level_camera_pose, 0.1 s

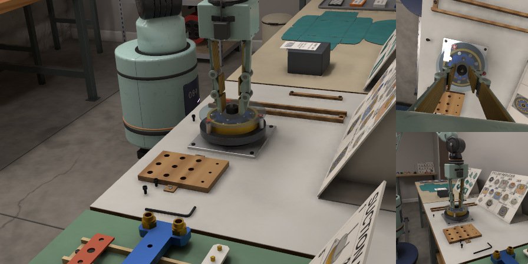R 50 496 1181, 0 100 0, 94 0 -35, 39. Base. Camera 1413, -3 43 90, 100 6 0
R513624545500600500594500465039 B500500500

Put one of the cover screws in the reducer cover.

R513623545500600500594500465039
